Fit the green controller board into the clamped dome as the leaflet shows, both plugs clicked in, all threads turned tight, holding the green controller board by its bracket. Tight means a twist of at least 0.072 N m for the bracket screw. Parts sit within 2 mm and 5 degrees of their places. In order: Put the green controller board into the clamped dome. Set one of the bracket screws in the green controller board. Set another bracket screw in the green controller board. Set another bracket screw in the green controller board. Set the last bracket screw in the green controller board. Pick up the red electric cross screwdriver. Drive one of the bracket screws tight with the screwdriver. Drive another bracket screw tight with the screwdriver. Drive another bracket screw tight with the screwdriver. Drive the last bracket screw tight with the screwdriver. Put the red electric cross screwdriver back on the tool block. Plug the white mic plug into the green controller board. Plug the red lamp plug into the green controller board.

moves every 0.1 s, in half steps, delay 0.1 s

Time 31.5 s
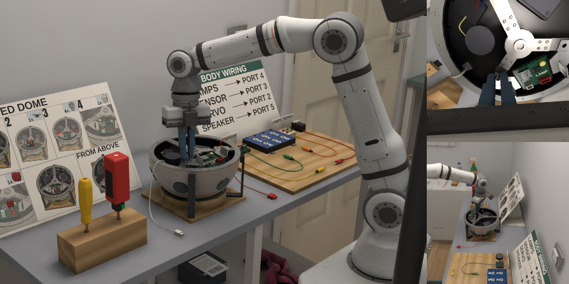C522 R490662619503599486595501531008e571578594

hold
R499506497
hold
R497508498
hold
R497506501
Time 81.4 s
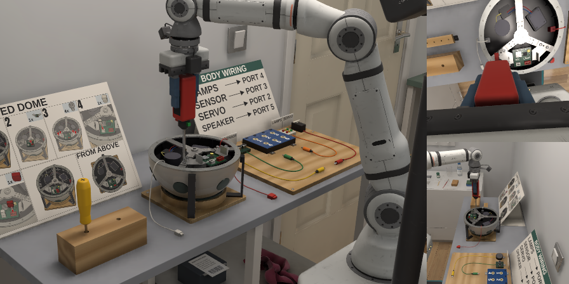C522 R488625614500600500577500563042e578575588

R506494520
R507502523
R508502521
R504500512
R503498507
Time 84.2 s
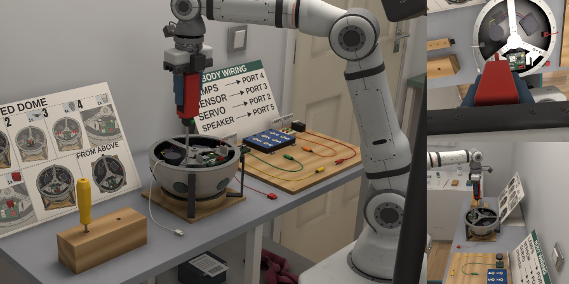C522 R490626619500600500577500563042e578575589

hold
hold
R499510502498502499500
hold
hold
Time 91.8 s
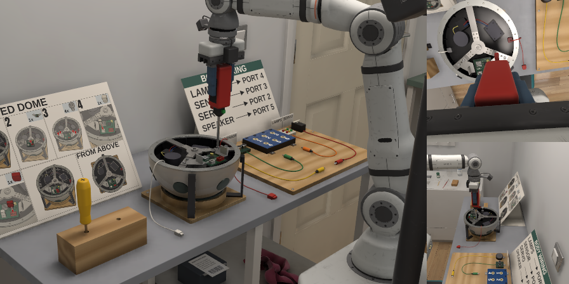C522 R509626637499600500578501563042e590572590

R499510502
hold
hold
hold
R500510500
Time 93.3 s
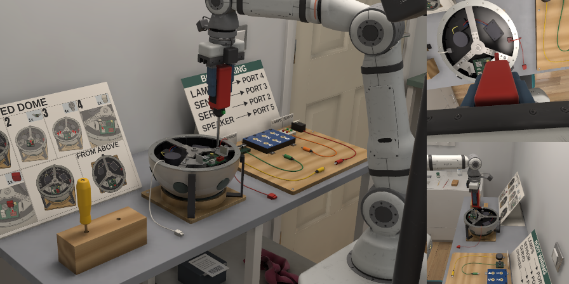C522 R509626637499600500578501562042e590572590

R500510500
hold
R500510500499502497500
hold
hold
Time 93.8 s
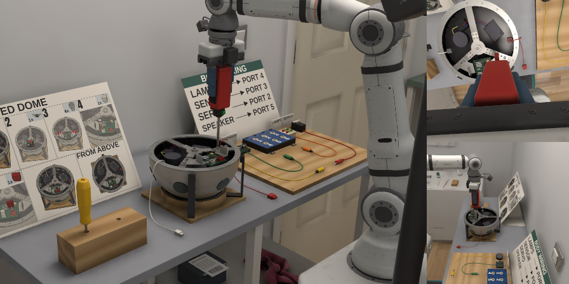C522 R509626637499600500579501562042e590572590

R500510500
hold
R500512500
hold
hold
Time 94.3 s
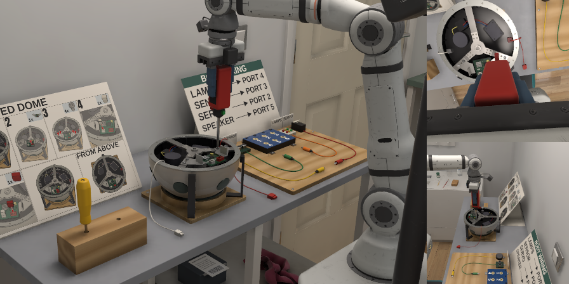C522 R509626637499600500579501562042e590572590

hold
hold
hold
hold
hold
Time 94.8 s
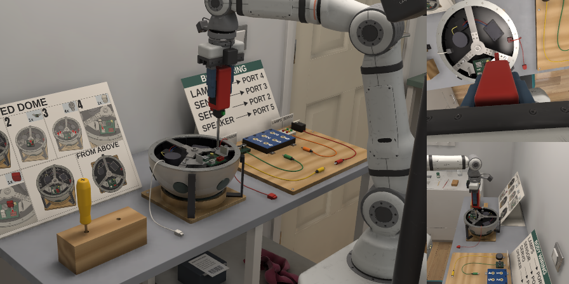C522 R509627637499600500578501562042e590572590

hold
hold
R500510500
R502510501498504499500
hold
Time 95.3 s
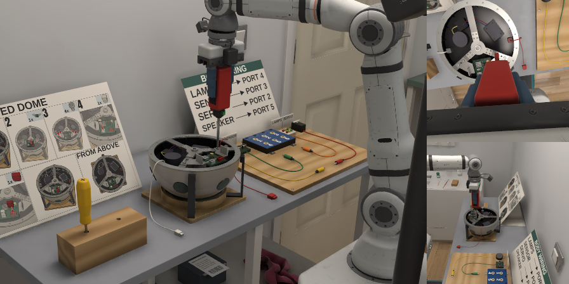C522 R509627637499600500578501563042e590572590

hold
hold
R500512500
R500510500499506497500
hold
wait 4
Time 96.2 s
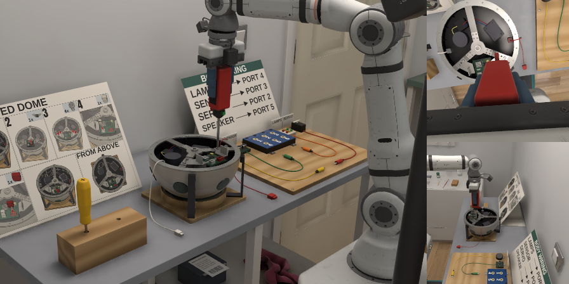C522 R509627637499600500578501562042e590572590

hold
R500512500
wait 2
R500504500499500497500
R500494500499496497500
R502484501498496499500
R504474500
R513478501
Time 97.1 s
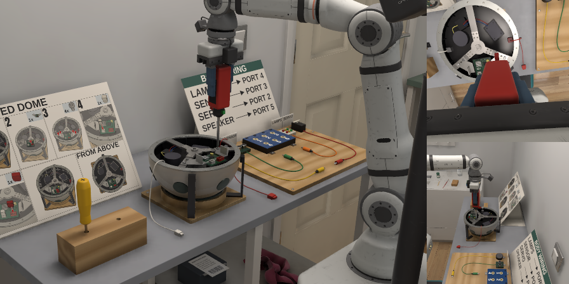C522 R509626637500600500577500564042e590572590

R518496504
R523502505
R523500505
R515498502
R506500501
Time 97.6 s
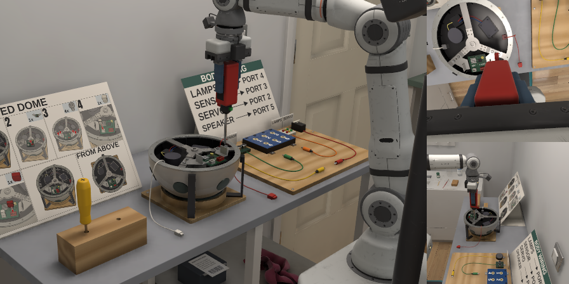C522 R514624638499600499577501564042e593571589

hold
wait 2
R502500501
R502504501502502501500
R502508501
R501510498
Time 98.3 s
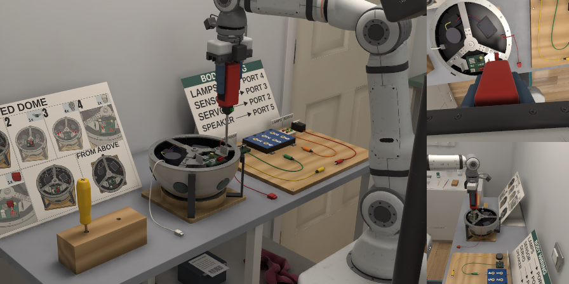C522 R515625639500600500577501564042e594571589

R500512500
R500512500
hold
hold
R499510502499502497500
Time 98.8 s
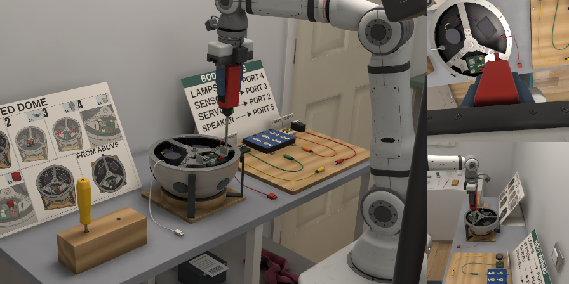C522 R515626638499600500578501563042e594571588

hold
hold
hold
hold
hold
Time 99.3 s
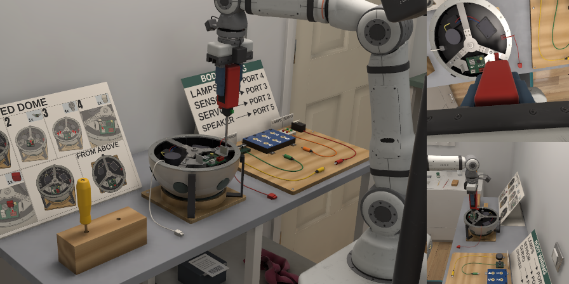C522 R515626639499600500578501562042e594571588

R502510501
hold
hold
hold
R500510500
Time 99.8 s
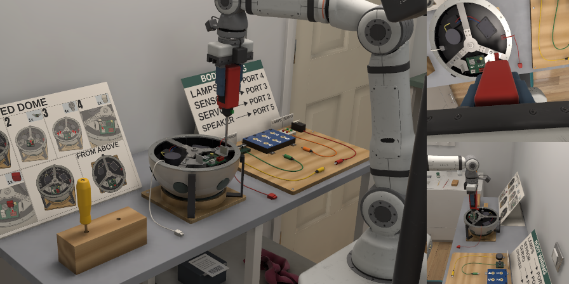C522 R515626639499600500578501562042e594571588

hold
hold
hold
R502510501501502498500
hold
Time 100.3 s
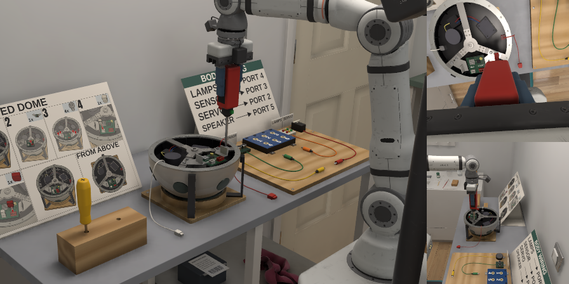C522 R515626638499600500578501562042e594571588

hold
R499510502
hold
hold
hold
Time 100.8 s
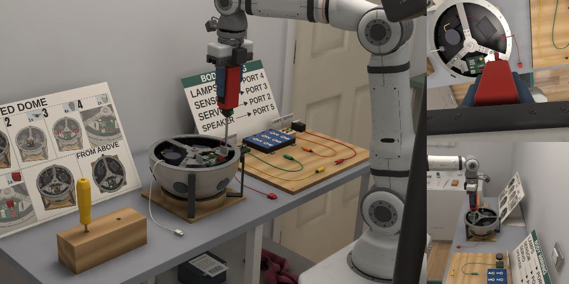C522 R515626638499600500579501562042e594571588

hold
hold
R501510503
hold
R501510503501502498500
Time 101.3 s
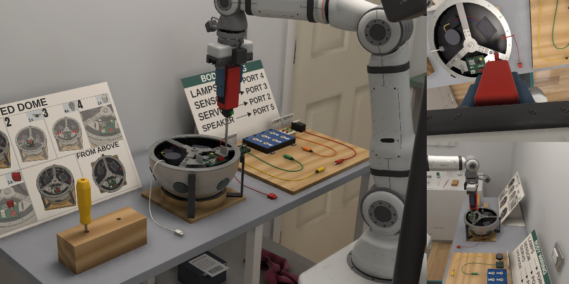C522 R515627638499600500579501562042e594571588

hold
hold
hold
R500510500
hold
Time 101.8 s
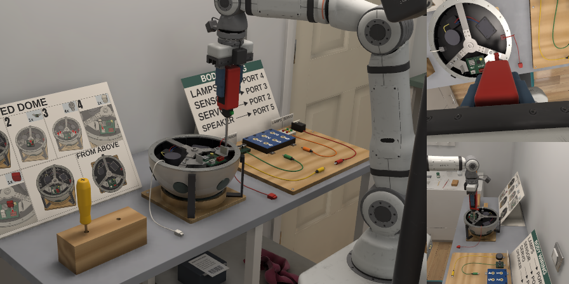C522 R515627639499600500579501561042e594571588

hold
R499498502500500500500
hold
hold
R500498500
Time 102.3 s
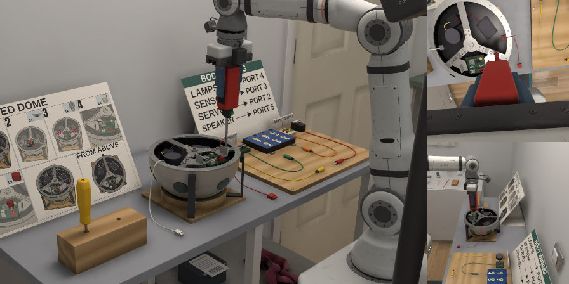C522 R515627638499600500577500563042e594571588

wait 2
R500496500500500500500
R500490500502496501500
R500474500
R499454497
R481456481500498500500
R456468464
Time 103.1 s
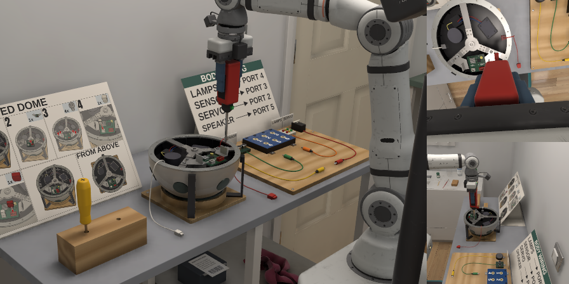C522 R515622638499600501576500565042e594571588

R435482446
R427492436
R422496431
R421498433497498501500
R420498435
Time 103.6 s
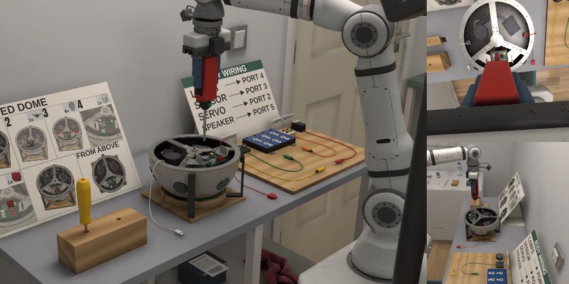C522 R501617626499600501576500565042e584573589

R421498433
R422500431
R426504429500498500500
R434516427
R445530422
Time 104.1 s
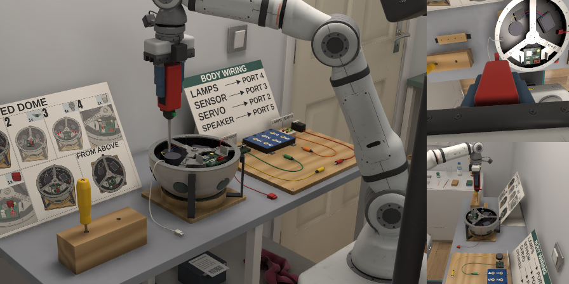C522 R478618606500600500575500566042e567579588

R453540420
R455544421
R451542423
R443536425497498501500
R445534433
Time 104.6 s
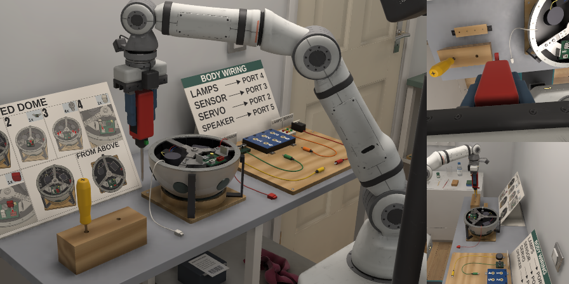C522 R465627587500600500575500567042e556584581

R450534444
R467522461
R484510481
hold
hold
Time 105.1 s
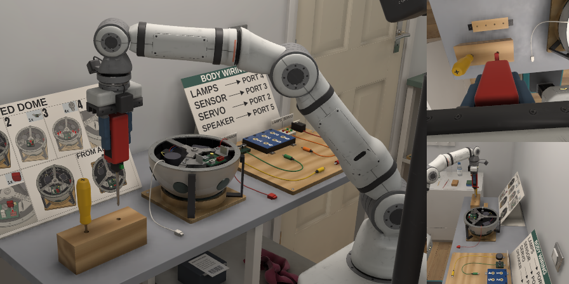C522 R453636572500600499574501567042e545592577

R500518500501496498500
R501534498501494498500
R501536498
R503526499500498500500
R502522501
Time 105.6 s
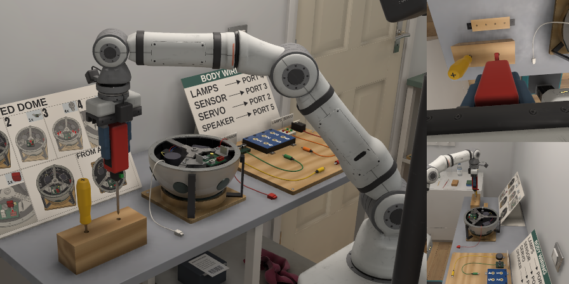C522 R453641572501600500572500569042e546591577

R500522500
R500522500
R503524499
R501528498
R501534498
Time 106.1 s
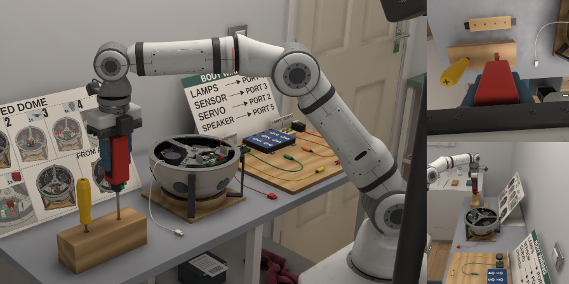C522 R453648572501600499572500569042e546591577

R500538500
R500536500
R502530501
R500520500
R500510500
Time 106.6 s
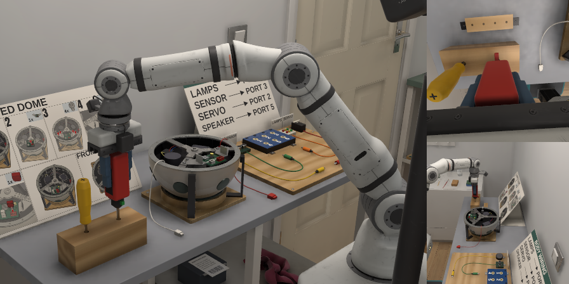C522 R453658572501600500572500569042e546591576

hold
hold
R503500499500498500521
hold
R500500500500500500500
R500500500
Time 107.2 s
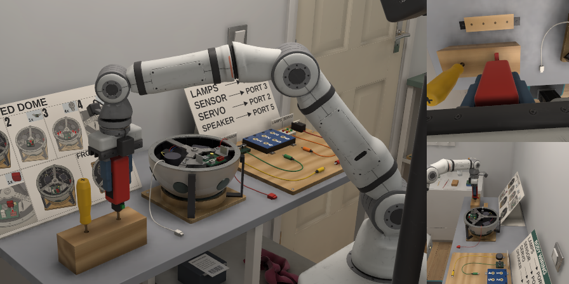C522 R453660572500600499571500570044e546591576

hold
hold
hold
hold
R500476500
R500450500
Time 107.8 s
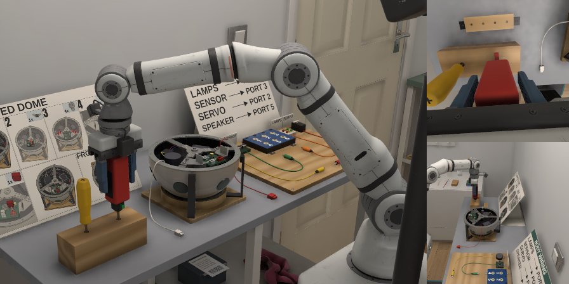C522 R453660572500600499572500570063e546591576

R500422500
R500406500
R500402500
R502410501
R500440500
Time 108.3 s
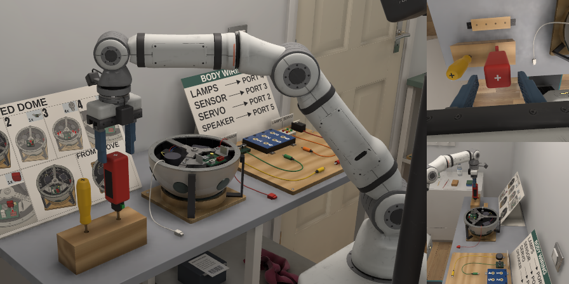C522 R453640572500600499572500570063e546591576

R500472500
R500492500
hold
hold
hold
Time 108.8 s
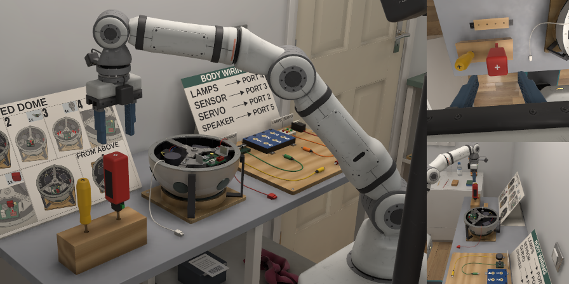C522 R453631572500600499571500570063e544593576

B497500497
B487500488
B474501474
B463501459
R502498501 B456501448
B452501440
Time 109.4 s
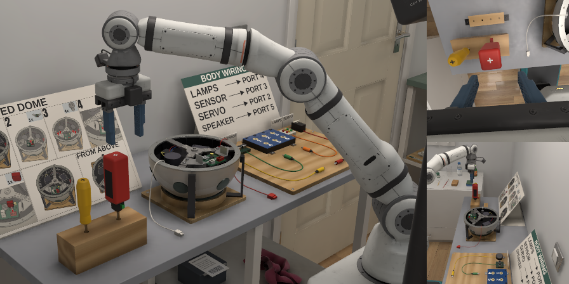C522 R458631571501600499574500568063e550593572

B453501438
B460501442
B472500448
B485501462
hold
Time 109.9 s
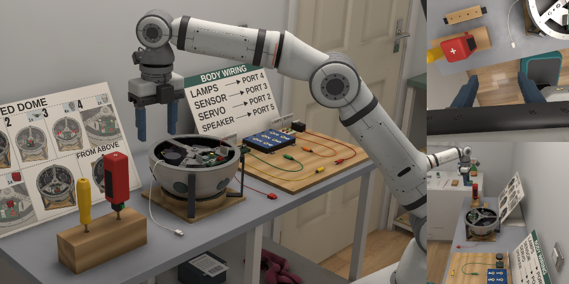C522 R476631577500600500583500556063e566593565

hold
R499500497
hold
hold
hold
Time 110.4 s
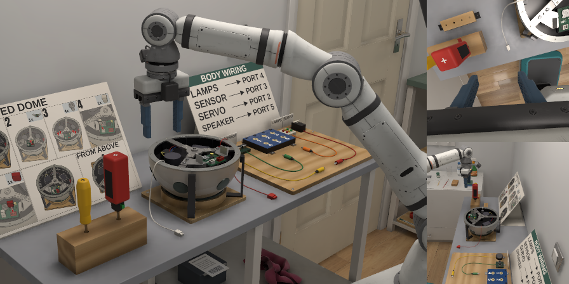C522 R477631581500600499584500554063e567593566

hold
hold
hold
R508506517498496499480 B500500500
R516514531498490496467
R519532535495482492500
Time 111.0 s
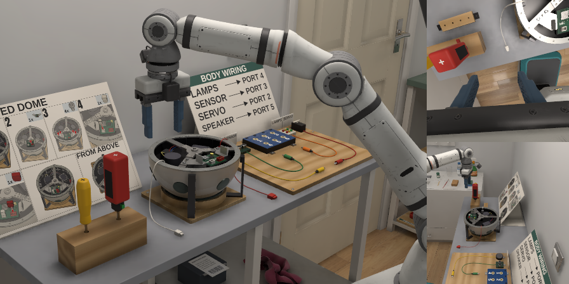C522 R478632582501600499584500555062e567593567

R515550526495474490500
R509576512492466486500
R506592501489460484500
R504600498487458483500
R503600499486458484500
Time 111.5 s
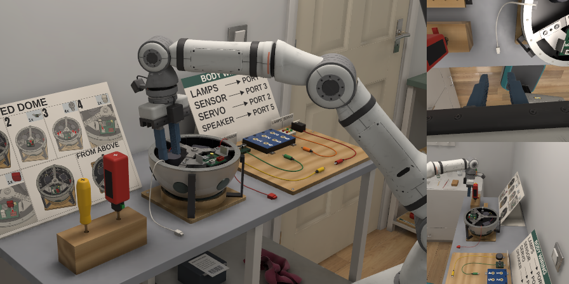C522 R481650587514599493564496577030e565595570

R503598499485462486500
R503596499487468490500
R503592499491480495500
R501584498
R500580500
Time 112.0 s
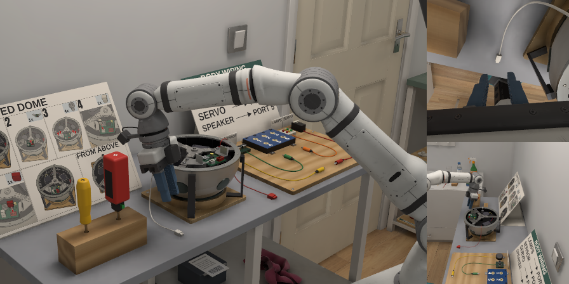C522 R482676587525596489540500592030e557603573

R500572500
R500548500
R500522500
hold
hold
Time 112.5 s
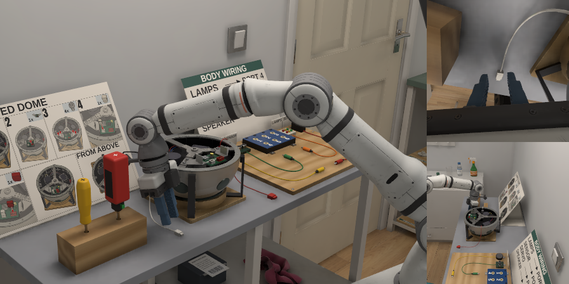C522 R482689587525596489540500591030e555606573

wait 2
R500500500
R500504500
R500508500500500500497
R500510500500502500500
R499510502500502500497
R501510503
